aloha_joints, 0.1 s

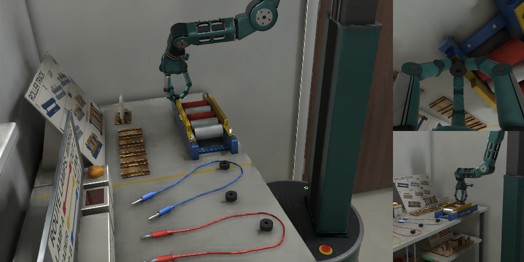R joints -7 9 78 -37 -70 -110, 465 -13 74, 0 0 -100, -58 81 0, 26, tips 0 -22 151, 18 11 151, -18 10 152. Torso joints 773. Base. Camera 277 1278 603, 8 -88 -46, -100 -7 -5
[-0.130, 0.153, 1.358, -0.652, -1.214, -1.919, 0.17, 0.000, -0.022, 0.151, 0.018, 0.011, 0.151, -0.018, 0.010, 0.152, 0.773, 0.000, 0.000, 0.000]

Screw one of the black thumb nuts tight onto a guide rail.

[-0.129, 0.155, 1.354, -0.651, -1.212, -1.921, 0.13, 0.000, -0.019, 0.150, 0.012, 0.007, 0.148, -0.012, 0.007, 0.149, 0.773, 0.000, 0.000, 0.000]
